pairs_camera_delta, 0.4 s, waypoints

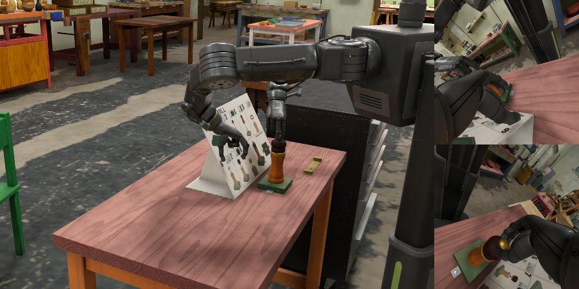R 204 -28 1582, -4 94 34, -6 34 -94, 20, tips 13 23 105, 20 55 106, 6 55 106, -8 34 55, -18 33 50. L 50 38 1477, 8 95 31, -98 14 -17, 50, tips 12 -8 105, 20 -70 105, 5 -71 105, -8 -34 56, -18 -33 51. Base. Camera 690, 4 -94 -34

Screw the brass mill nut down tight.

R: position x=+1 y=+0 z=+0 rotation rx=+0.0 ry=-2.2 rz=-0.7 grip=-17 thumb thumb_x=+2 thumb_y=+17 thumb_z=-6 index index_x=-1 index_y=-9 index_z=-4 middle middle_x=+0 middle_y=-8 middle_z=-4 ring ring_x=+0 ring_y=+0 ring_z=-3 little little_x=+1 little_y=+0 little_z=-2 | L: position x=+1 y=-1 z=+0 rotation rx=+0.0 ry=+0.0 rz=+0.1 grip=+1 thumb thumb_x=+0 thumb_y=+0 thumb_z=+0 index index_x=+0 index_y=+1 index_z=+0 middle middle_x=+0 middle_y=+0 middle_z=+0 ring ring_x=+0 ring_y=+0 ring_z=+0 little little_x=+0 little_y=+0 little_z=+0 | base forward=+0 left=+0 turn_left=+0.0
